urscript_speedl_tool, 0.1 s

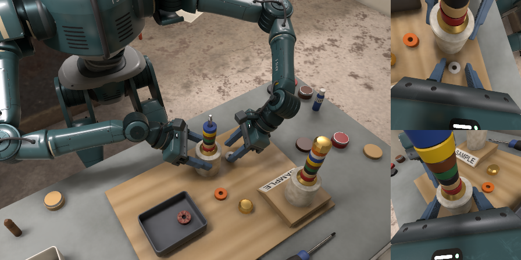R 33 715 543, 85 53 0, 0 -1 -100, 71. L 105 737 573, -56 83 -5, -10 0 100, 46. Base. Camera 784, 0 75 66, 100 0 0

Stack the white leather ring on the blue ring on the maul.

speedl(in_tool([0.000, 0.000, 0.000, 0.00, 0.00, 0.00]), a=5) # right
rq_move(112) # right
speedl(in_tool([-0.025, -0.005, 0.032, 0.00, 0.00, 0.00]), a=5) # left
rq_move(149) # left
set_base([0.000, 0.000, 0.00])
